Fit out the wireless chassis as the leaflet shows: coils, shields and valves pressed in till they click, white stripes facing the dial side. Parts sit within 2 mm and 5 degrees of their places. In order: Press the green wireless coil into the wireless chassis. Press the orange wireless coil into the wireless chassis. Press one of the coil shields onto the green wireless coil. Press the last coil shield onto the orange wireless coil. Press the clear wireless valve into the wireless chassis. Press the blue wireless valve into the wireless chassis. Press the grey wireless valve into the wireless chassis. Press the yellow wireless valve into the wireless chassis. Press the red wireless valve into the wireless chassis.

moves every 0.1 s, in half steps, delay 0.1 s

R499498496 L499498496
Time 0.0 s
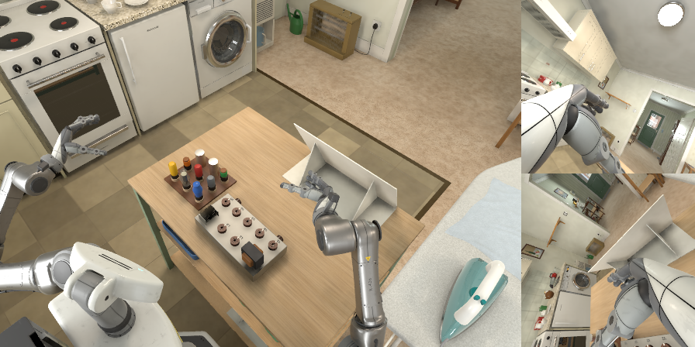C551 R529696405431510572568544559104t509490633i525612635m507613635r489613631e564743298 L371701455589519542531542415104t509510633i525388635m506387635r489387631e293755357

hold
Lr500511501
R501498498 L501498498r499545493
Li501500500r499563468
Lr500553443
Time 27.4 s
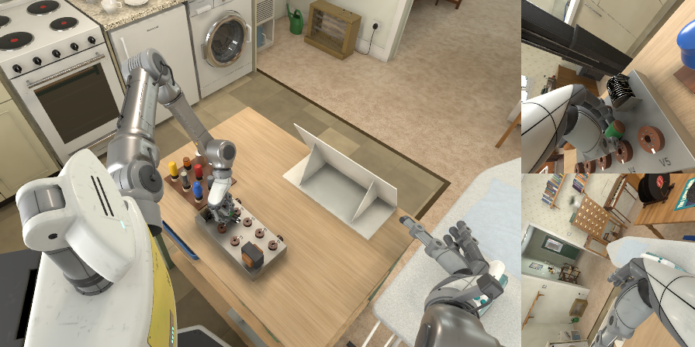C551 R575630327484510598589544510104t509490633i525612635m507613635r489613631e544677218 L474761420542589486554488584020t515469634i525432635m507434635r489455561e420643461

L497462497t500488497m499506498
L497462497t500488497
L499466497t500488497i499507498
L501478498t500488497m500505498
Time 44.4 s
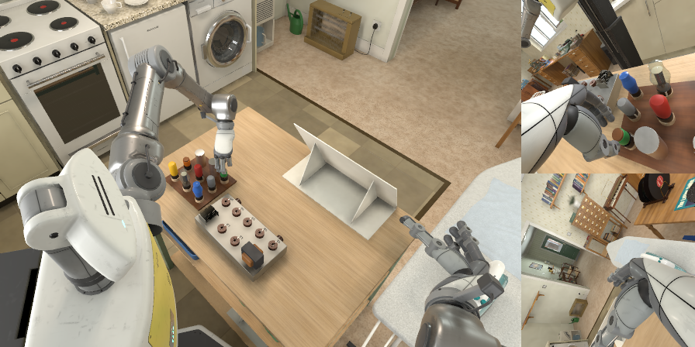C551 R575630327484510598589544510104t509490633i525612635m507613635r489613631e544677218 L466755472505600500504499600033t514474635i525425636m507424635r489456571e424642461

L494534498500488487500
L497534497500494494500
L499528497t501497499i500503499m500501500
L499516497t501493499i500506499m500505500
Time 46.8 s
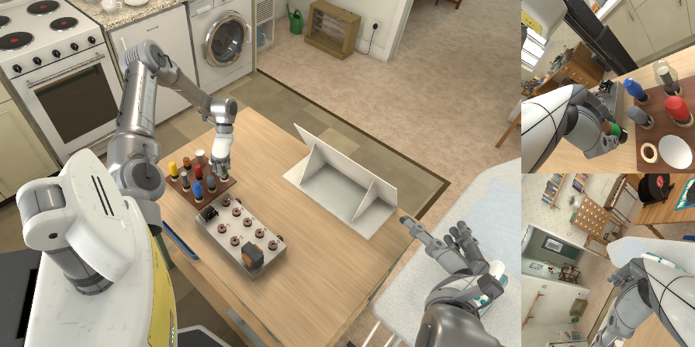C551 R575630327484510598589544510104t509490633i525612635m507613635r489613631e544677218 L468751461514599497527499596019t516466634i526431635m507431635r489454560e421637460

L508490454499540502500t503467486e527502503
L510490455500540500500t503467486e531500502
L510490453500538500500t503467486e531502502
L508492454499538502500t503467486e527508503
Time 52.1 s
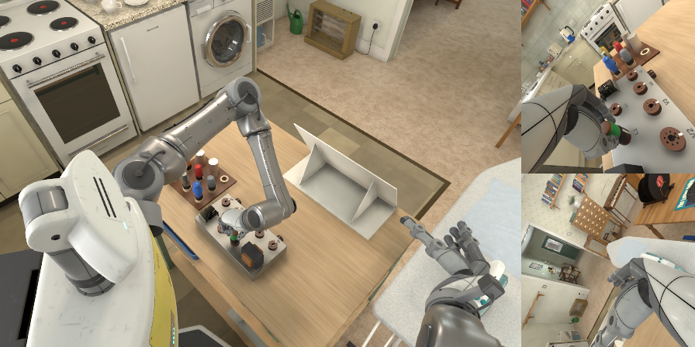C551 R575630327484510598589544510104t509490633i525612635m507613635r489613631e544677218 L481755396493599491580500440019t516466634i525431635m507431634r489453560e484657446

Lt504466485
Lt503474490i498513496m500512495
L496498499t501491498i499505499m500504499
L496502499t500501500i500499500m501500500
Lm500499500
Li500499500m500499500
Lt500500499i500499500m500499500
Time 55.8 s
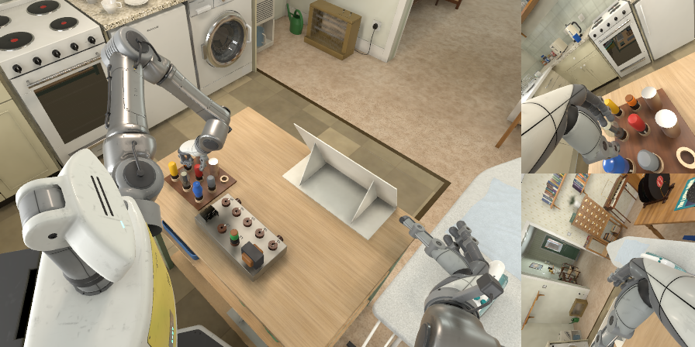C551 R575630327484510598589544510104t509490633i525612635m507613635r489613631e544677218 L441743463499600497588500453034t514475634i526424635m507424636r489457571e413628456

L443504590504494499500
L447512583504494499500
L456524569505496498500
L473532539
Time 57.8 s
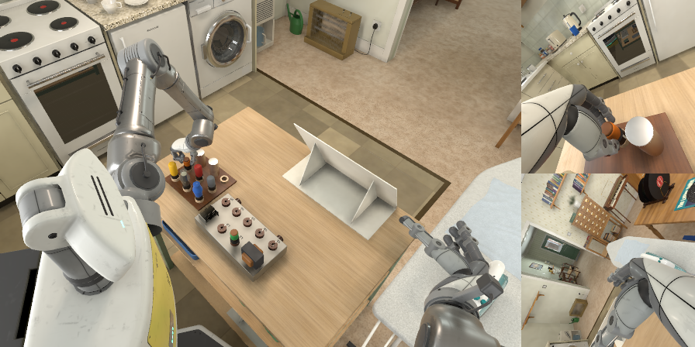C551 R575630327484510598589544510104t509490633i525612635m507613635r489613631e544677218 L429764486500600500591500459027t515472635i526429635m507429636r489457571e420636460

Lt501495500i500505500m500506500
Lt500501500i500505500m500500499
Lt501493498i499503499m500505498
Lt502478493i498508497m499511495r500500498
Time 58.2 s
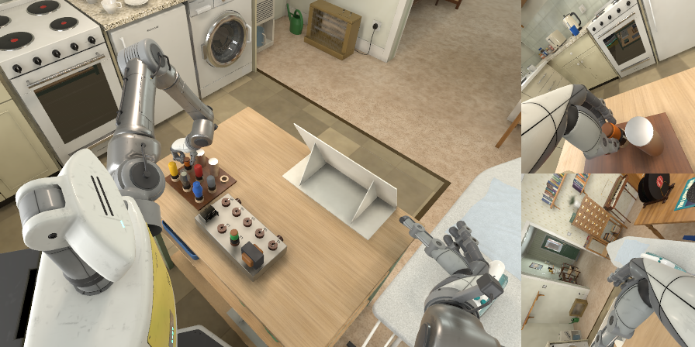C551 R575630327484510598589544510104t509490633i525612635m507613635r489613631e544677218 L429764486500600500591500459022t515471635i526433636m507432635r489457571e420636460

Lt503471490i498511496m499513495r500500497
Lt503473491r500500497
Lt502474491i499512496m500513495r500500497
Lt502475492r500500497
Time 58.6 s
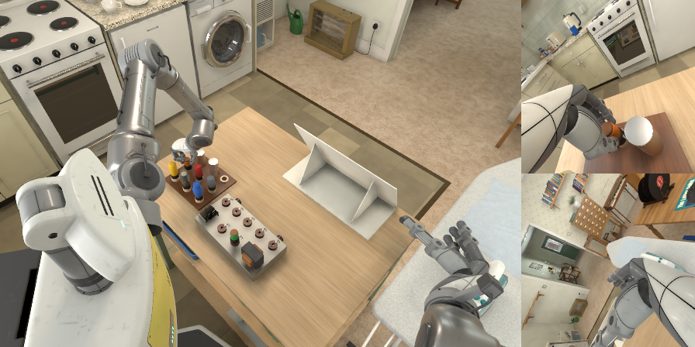C551 R575630327484510598589544510104t509490633i525612635m507613635r489613631e544677218 L429764486500600500591500459019t516468634i526433635m506432635r489457568e420637460

L498496495t502475491r500500497
Lt502475491r500499497
Lt502475491i497512496m499514494r500499497
Lt502475491r500499497
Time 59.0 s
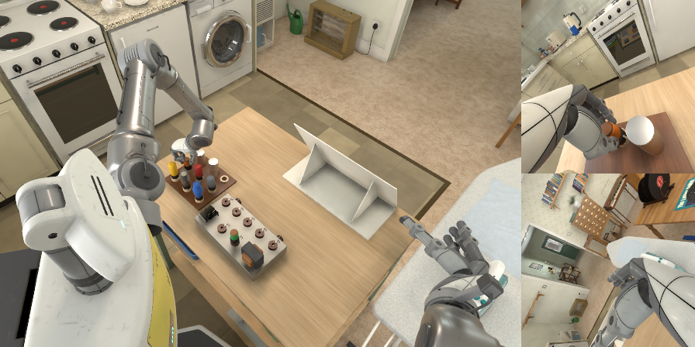C551 R575630327484510598589544510104t509490633i525612635m507613635r489613631e544677218 L428764485500600500591500459019t516468634i526433635m507432636r489456564e420636460

Lt502475491r500499497
Lt502475491
L499486497t502475491r500499499
L499468497t502475491r500498499
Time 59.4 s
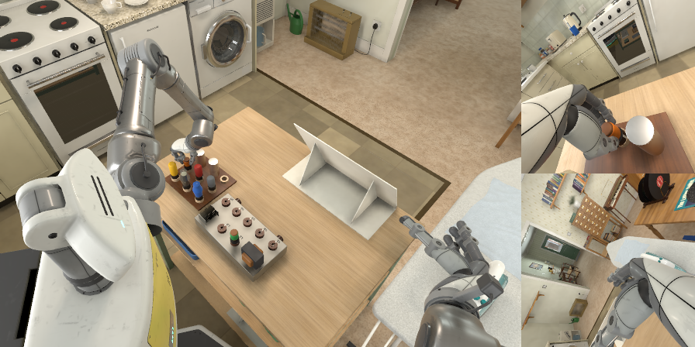C551 R575630327484510598589544510104t509490633i525612635m507613635r489613631e544677218 L428764485500600500591500459019t516468634i525433635m506433636r489455561e420636460

L499444497t502475491
L499418497t502475491
L503404484500498500500t502473490i498513495
L515406463t502470489i498515495m500516493
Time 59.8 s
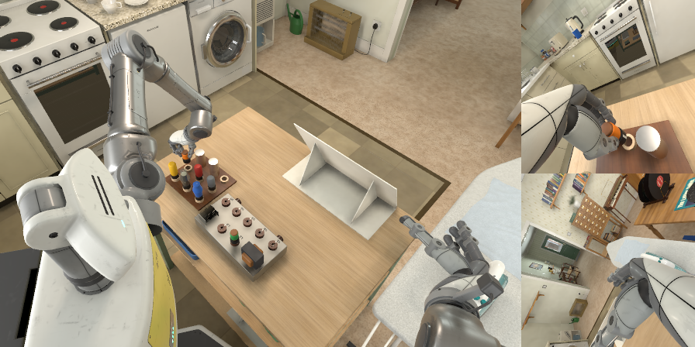C551 R575630327484510598589544510104t509490633i525612635m507613635r489613631e544677218 L429751485500600500591500460019t516468634i525433635m506433636r489453560e413630457

L530428440500496500500t503467487i498517494m499518492
L542456417500492500500t503465485i497518493m499518491
L550476405499492502500t503465485
L552484400499492502500t503465485
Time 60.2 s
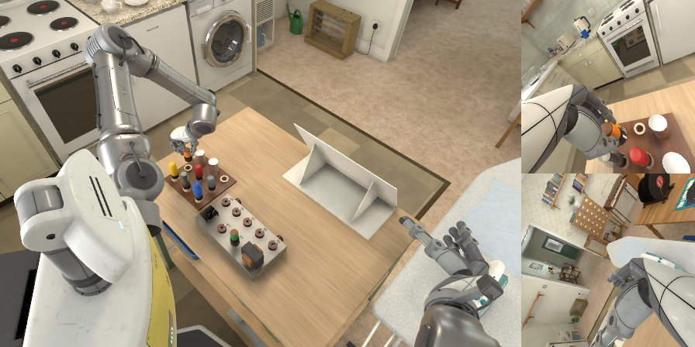C551 R575630327484510598589544510104t509490633i525612635m507613635r489613631e544677218 L435738471501600501593500463018t516468634i525433635m506433635r489453560e404623453

L552486400500492500500t503465485
L551486397498492499500t503465485
L549486397497492501500t503465485
L551484399497492501500t502465485
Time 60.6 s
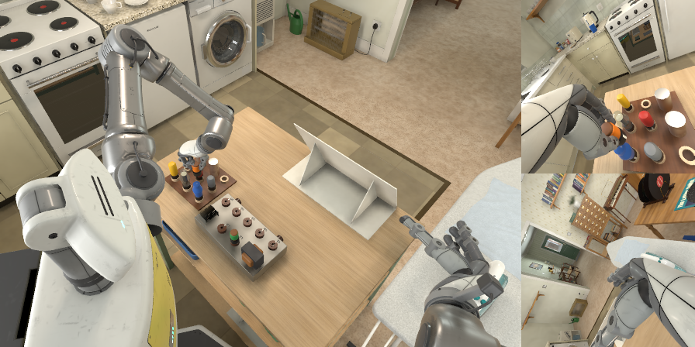C551 R575630327484510598589544510104t509490633i525612635m507613635r489613631e544677218 L446735451500600501595500468018t516468634i525433635m506433635r489453560e411626456

L552484400498490499500t502465485e579524517
L551486397498490499500t502465485e590524515
L551484397500492500500t502465485e597526513
L549486397499492502500t502465485
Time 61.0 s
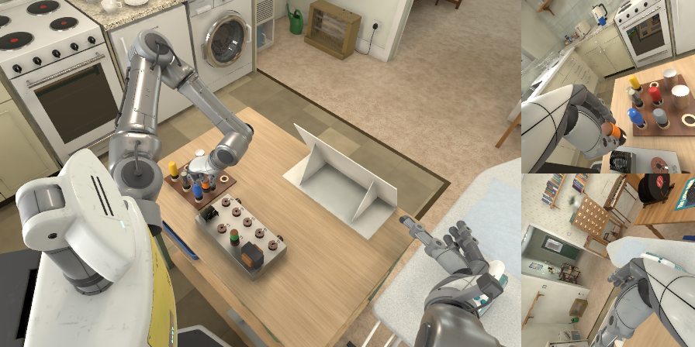C551 R575630327484510598589544510104t509490633i525612635m507613635r489613631e544677218 L457732430500600501597500475018t516468634i525433635m506433635r489453560e426631459

L550496401498492499500t502466485
L546514406498492499500t502466485
L536542428t502466485
L518574460t502466485
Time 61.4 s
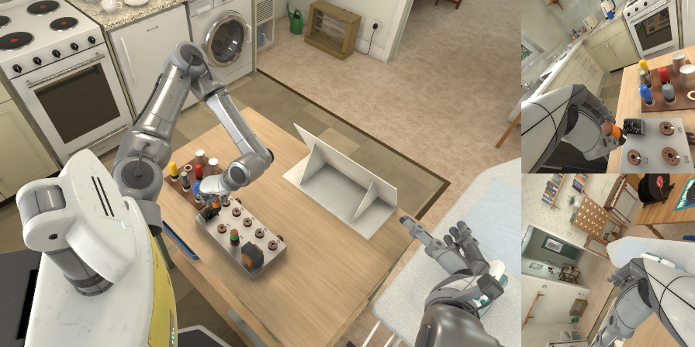C551 R575630327484510598589544510104t509490633i525612635m507613635r489613631e544677218 L468735409500600502598500480018t516468634i525433635m506433635r489453560e453642459

L503580484498498499500t501466486
L497562497t501466486e528538493
L496536499t501466486e517520495
L499514497t501466486e510508497
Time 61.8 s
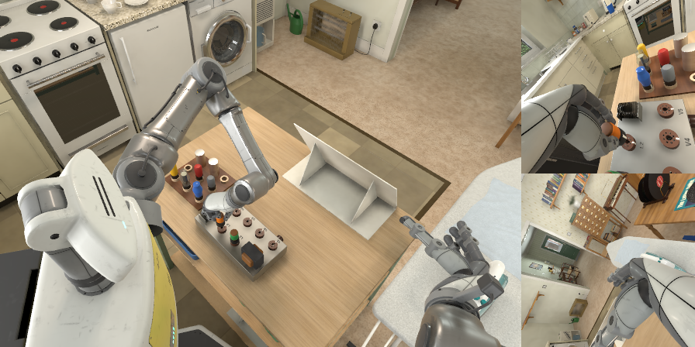C551 R575630327484510598589544510104t509490633i525612635m507613635r489613631e544677218 L469748408500600501598500481019t516468634i525433635m506433635r489453560e460650457

Lt500469488i498516494m500516493
Lt499476492i499512496m500512495
Lt499476492
L498504499t499475492
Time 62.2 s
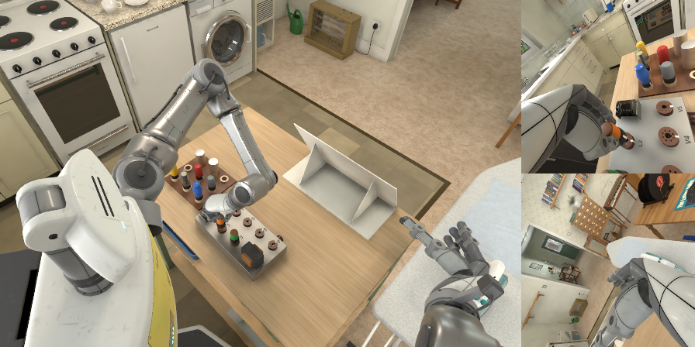C551 R575630327484510598589544510104t509490633i525612635m507613635r489613631e544677218 L469749407500600501598500481019t515468634i526433635m506433636r489453560e461650457

L499514502499502497500t499475492
L499522504t499475491
L497526501t499475491
L498526499t499475491
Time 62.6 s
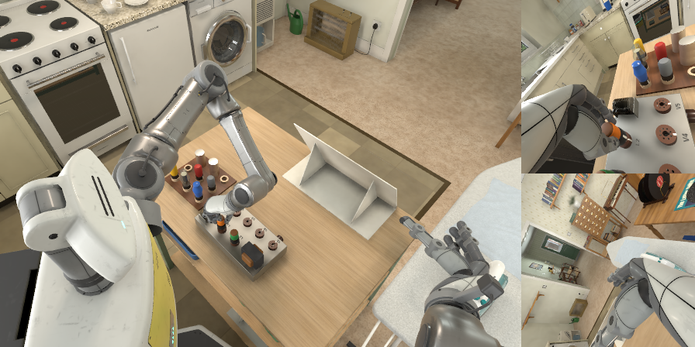C551 R575630327484510598589544510104t509490633i525612635m507613635r489613631e544677218 L469752408501600500598499480019t515468634i526433635m506433636r489453560e461652457

L499522497t499475492
L499520497t499473490i497513495m500513494
L499526497t500470489i497514495m500515494
L498528499t504466486i497516494m499517492
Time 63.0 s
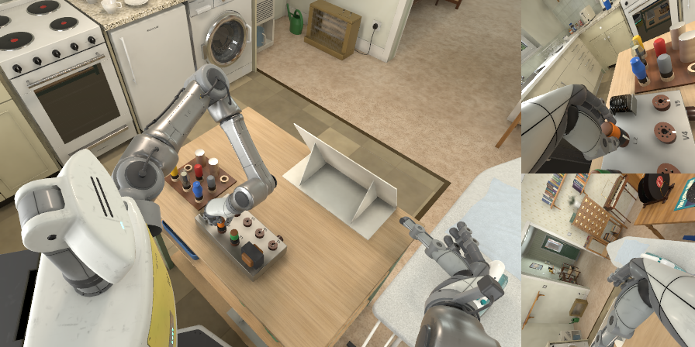C551 R575630326484510598589544510104t509490633i525612635m507613635r489613631e544677218 L469755408501600501598499480019t515468634i526434635m507433635r489453560e462654457

Lt504464485
Lt504464485
Lt504465486
Lt504465486
L498518499t504465486
L498508499t504465486
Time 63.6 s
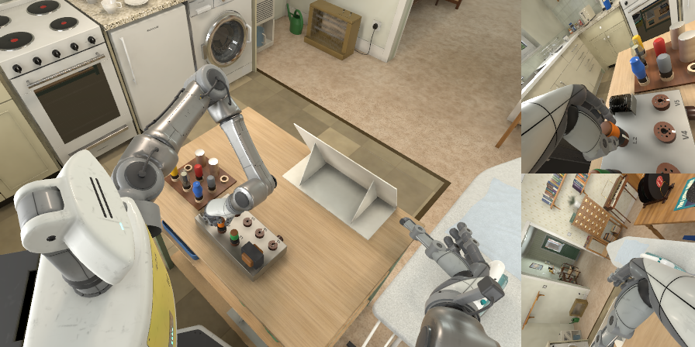C551 R575630326484510598589544510104t509490633i525612635m507613635r489613631e544677218 L469755408501600501598499480018t516468633i526433635m505434634r489453560e462654457

L498500499t504465485
L499496497t504465485
L499494497t504465485i497517494
L497494497t504465486
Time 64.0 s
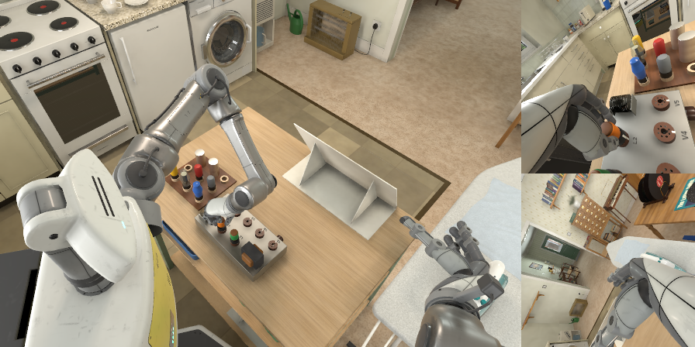C551 R575630327484510598589544510104t509490633i525612635m507613635r489613631e544677218 L469755408501600500598499480018t516468633i526433635m505433635r489453560e461654457

Lt504465486
Lt504465486m500518492
Lt504465485
L497498497t502482494i499509497m501509496
L497502497t500500499i500501500m501500500
Lt500501500i500499500m500499500
L499502497
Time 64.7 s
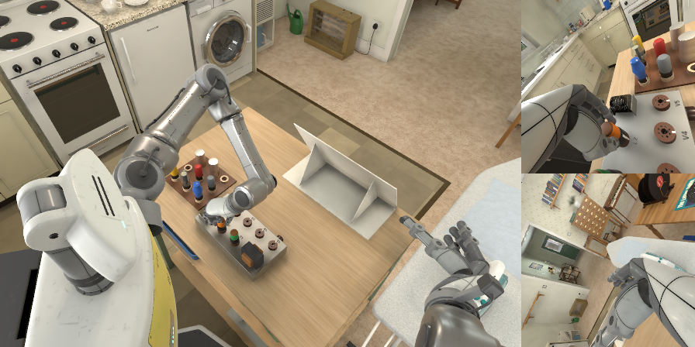C551 R575630327484510598589544510104t509490633i525612635m507613635r489613631e544677218 L469755408501600500598499480021t515469634i526432635m506432636r489453560e461654457

Lt500499500i500499500m499499500
Lt500500499i500499500m500499500
Lt499504500i500495500m500495500r500500501
Lt499506500i499492500m501493500r500502505
Li499494500r500503507
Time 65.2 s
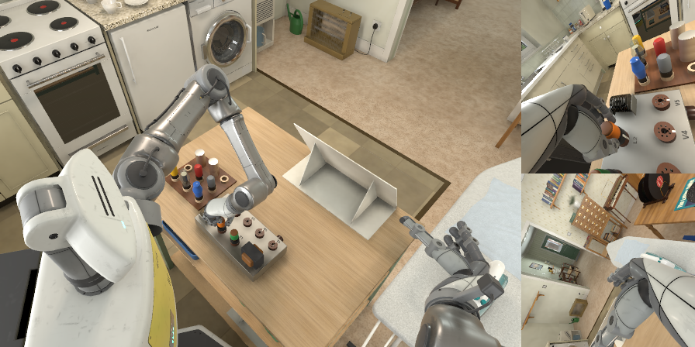C551 R575630327484510598589544510104t509490633i525612635m507613635r489613631e544677218 L469755408501600500598499480028t515472634i526428635m505429636r489453561e462655457

Lt500501501i500498500m501497500r500503507
Lr500501506
L498500499t500499500
Lr500500503
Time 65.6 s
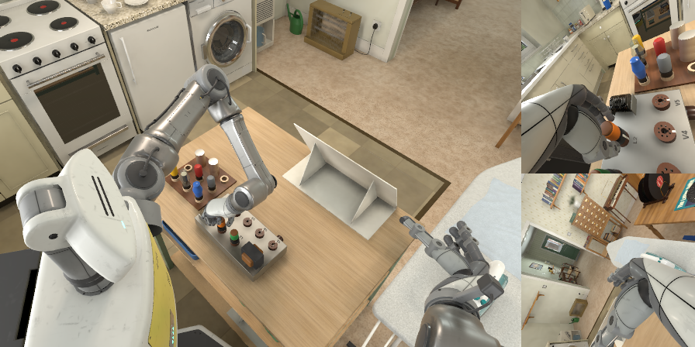C551 R575630327484510598589544510104t509490633i525612635m507613635r489613631e544677218 L469755408501600500598499480035t514475634i526424635m506424636r489456568e462655457

L498500499
hold
hold
L498482499
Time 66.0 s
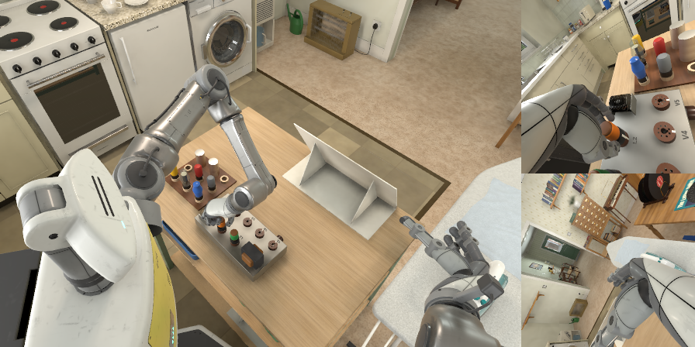C551 R575630327484510598589544510104t509490633i525612635m507613635r489613631e544677218 L469756408501600500598499480034t514475634i526424635m506424636r489456571e461655457

L498462499
L496440505
L496428518
L489450549
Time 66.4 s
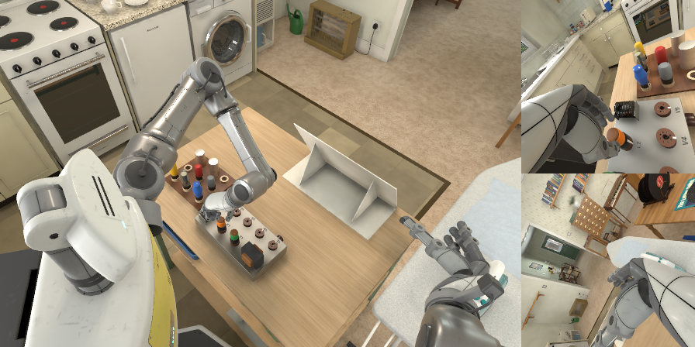C551 R575630327484510598589544510104t509490633i525612635m507613635r489613631e544677218 L469747409501600500598499480034t514475634i526424635m506424636r489456571e458650458

L482480581t500502500i500498500m501498500e432456508
L480498599t499505500i500495500m501495500
L481502601t499504500
L479504601
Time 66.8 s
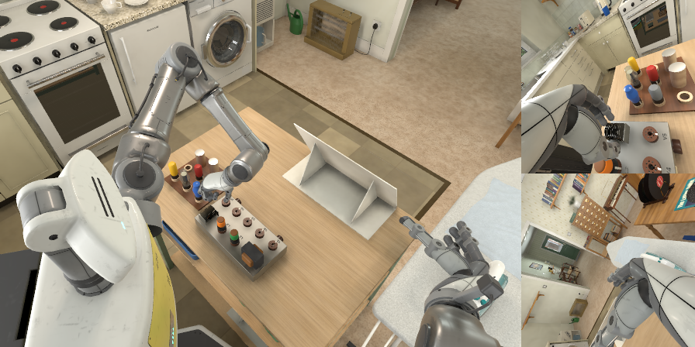C551 R575630327484510598589544510104t509490633i525612635m507613635r489613631e544677218 L466742426501600500598499480040t514478634i526421635m507421636r489456571e443640460

L479504601502500501500
L480502599
L480502599502500501500
L481504601
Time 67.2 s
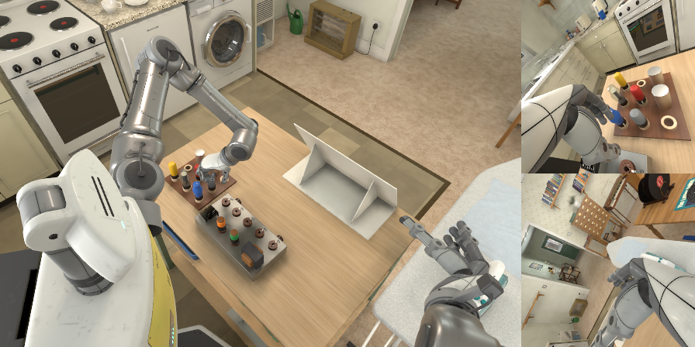C551 R575630327484510598589544510104t509490633i525612635m507613635r489613631e544677218 L461744450500600499598499480043t514479634i526419635m507419636r489456571e429635460

L479504601502498501500
L480502599
L481504597
L483516585
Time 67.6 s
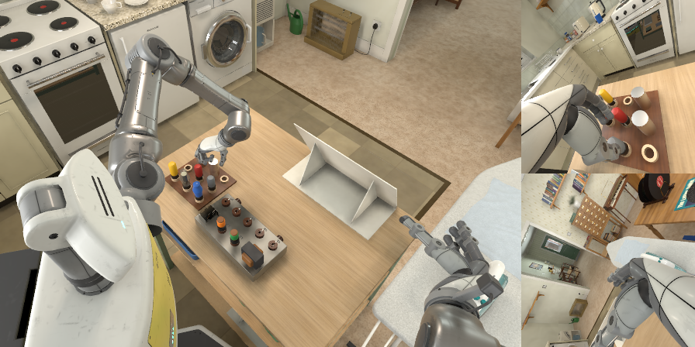C551 R575630327484510598589544510104t509490633i525612635m507613635r489613631e544677218 L458745472500600499598500481043t514479634i526419635m507419636r489456571e425634460

L487528567e524512504
L493534538e528516506
L498530512
L497520497
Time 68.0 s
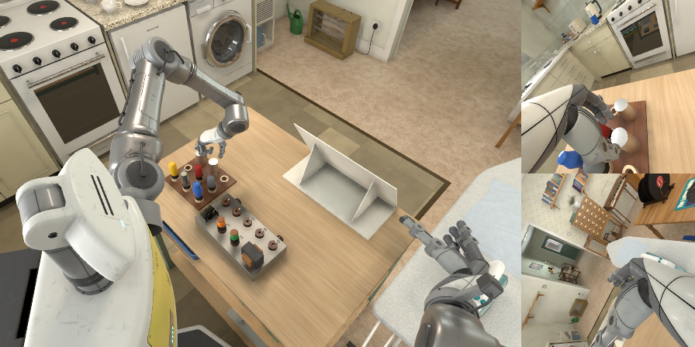C551 R575630327484510598589544510104t509490633i525612635m507613635r489613631e544677218 L456751482500600499598500481043t514479634i526419635m507419636r489456571e427636460

hold
hold
L499498497500500500500
L501498498
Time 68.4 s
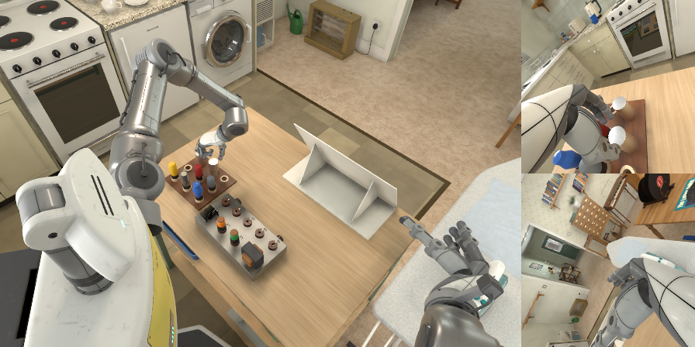C551 R575630327484510598589544510104t509490633i525612635m507613635r489613631e544677218 L456752481500600500598500481043t514479634i526419635m507419636r489456571e429637460

L501500498
L499508496
L499518496
L499528496
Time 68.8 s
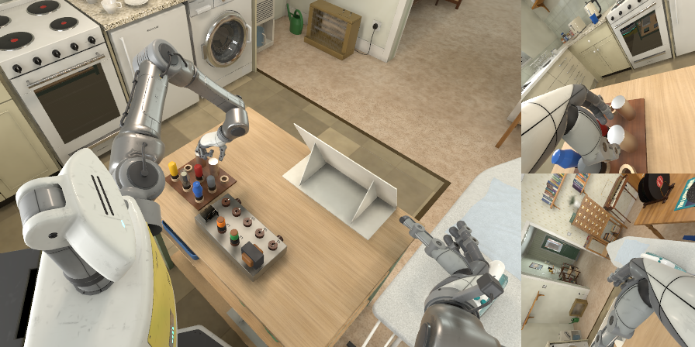C551 R575630327484510598589544510104t509490633i525612635m507613635r489613631e544677218 L456754481500600500598500481043t514479634i526419635m507419636r489456571e429638461

L499532497
L499528497
L499518497t500497500i500502500m500503500
L497510497t501494500i500505500m500506500
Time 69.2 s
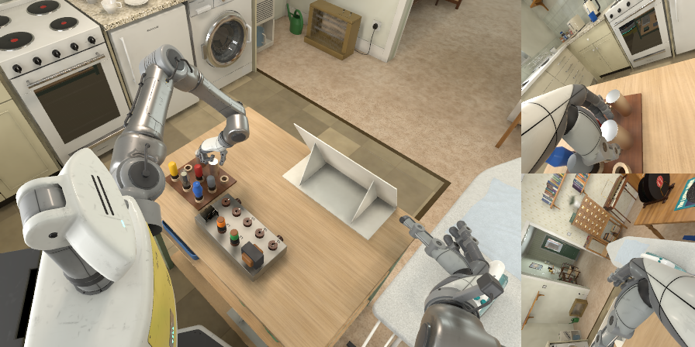C551 R575630327484510598589544510104t509490633i525612635m507613635r489613631e544677218 L456760481500600500598500481043t514479634i526419635m507419636r489456571e433642461

L499504497
Lt501496500i500505500m500506499
Lt500501500i500505500m500501499
Li500502500
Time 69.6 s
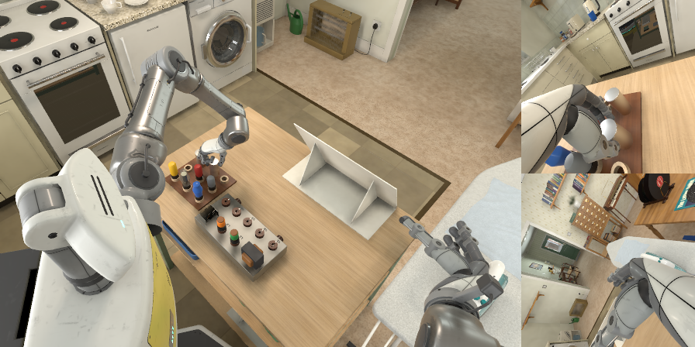C551 R575630327484510598589544510104t509490633i525612635m507613635r489613631e544677218 L456762481500600500598500481034t514475634i526425635m507424636r489456571e434643461

Lt501484496i499506498m499508497r500500499
Lt503468490i498512496m499515495r500500497
Lt503468490i498513496m499515495
Lt503471490i498514496r500500497
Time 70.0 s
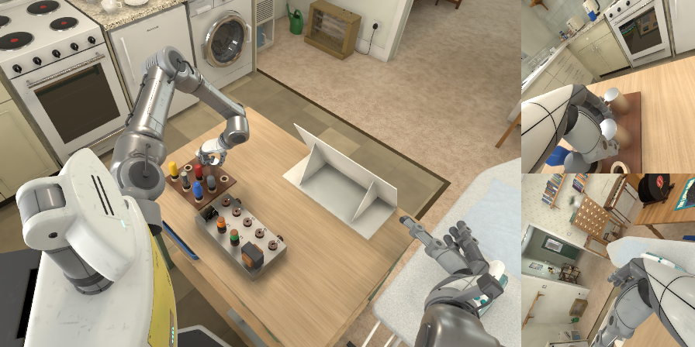C551 R575630327484510598589544510104t509490633i525612635m507613635r489613631e544677218 L456762481500600500598500481030t515472634i526426635m507426635r489456569e434643461

Lt502471490r500500497
Lt502471490r500500497
Lt502472490m500515494r500500497
L499488497t502472490r500499497
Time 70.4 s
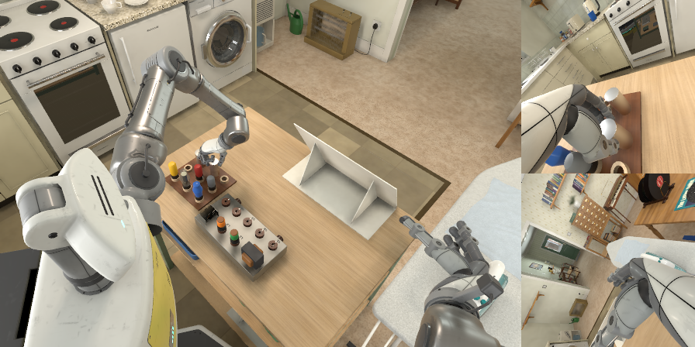C551 R575630327484510598589544510104t509490633i525612635m507613635r489613631e544677218 L456762481500600500598500481030t515472634i526426635m506426635r489456566e434643461

L499470497t502472490r500499497
L497442497t502472490r500499497
L498414495t502472491
L504404478t502470489i498515496m499516494r500499498
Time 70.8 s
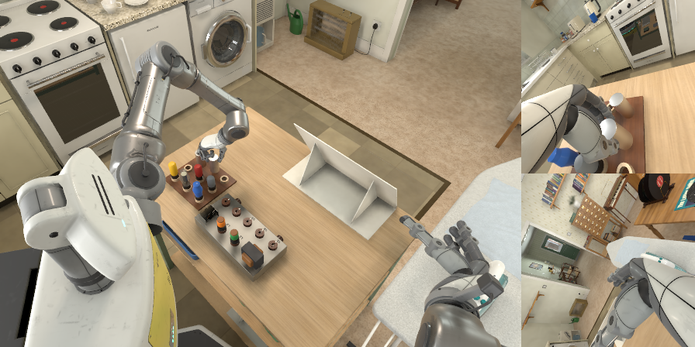C551 R575630327484510598589544510104t509490633i525612635m507613635r489613631e544677218 L456754481500600500598500481030t515472633i526426635m507426635r489455562e430639461

L514414450t503466487i498517495m499518493
L522436421t503462484i497519494m499520492r500498499
L529460400t504460483i497520493m500521491
L532476392t504461483
